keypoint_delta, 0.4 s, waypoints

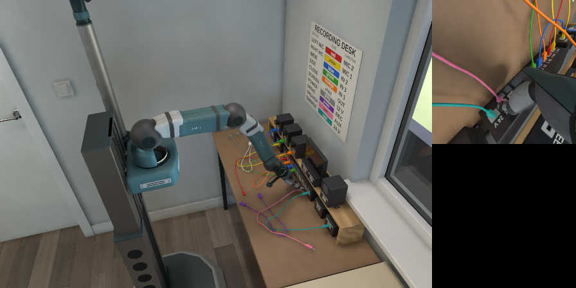R 310 1178 1144, 70 60 -39, 7 48 87, 0, tips 8 35 124, 17 55 126, 6 46 62. Base. Camera 1219, -5 60 80, 100 9 0

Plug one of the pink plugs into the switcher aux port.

R502500501501499500501499500t501521493i503482493m500500500 B500500500
